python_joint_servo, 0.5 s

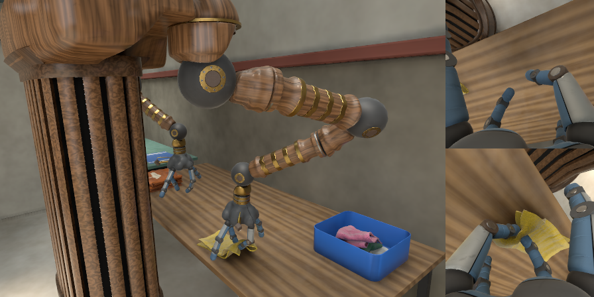R joints 25 79 -135 129 45 -59 32, 350 -30 62, 1 12 -99, 4 99 12, 3, tips 0 -12 174, 115 0 177, 0 10 173, -116 0 177. L joints 80 98 -133 132 65 -53 -13, 397 425 149, 0 0 -100, -34 94 0, 40, tips 0 29 179, 146 0 157, 0 -30 179, -146 0 157. Torso joints 458. Base. Camera -314 -770 649, 62 76 -22, 77 -64 -4
right.servo_j([0.444, 1.379, -2.363, 2.247, 0.791, -1.031, 0.551])
right.gripper.move(0.003)
right.move_thumb(0.000, -0.012, 0.174)
right.move_index(0.115, 0.000, 0.177)
right.move_middle(0.000, 0.010, 0.173)
right.move_ring(-0.116, 0.000, 0.177)
left.servo_j([1.388, 1.715, -2.319, 2.300, 1.127, -0.928, -0.219])
left.gripper.move(0.040)
left.move_thumb(0.000, 0.029, 0.179)
left.move_index(0.146, 0.000, 0.157)
left.move_middle(0.000, -0.030, 0.179)
left.move_ring(-0.146, 0.000, 0.157)
torso.move(0.458)
base.move(0.000, 0.000, 0.000)

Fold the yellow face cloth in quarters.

right.servo_j([0.395, 1.404, -2.300, 2.268, 0.853, -1.064, 0.576])
right.gripper.move(0.000)
right.move_thumb(0.000, -0.002, 0.168)
right.move_middle(0.000, -0.005, 0.163)
right.move_ring(-0.115, 0.000, 0.177)
left.move_index(0.145, 0.000, 0.158)
left.move_middle(0.000, -0.030, 0.178)
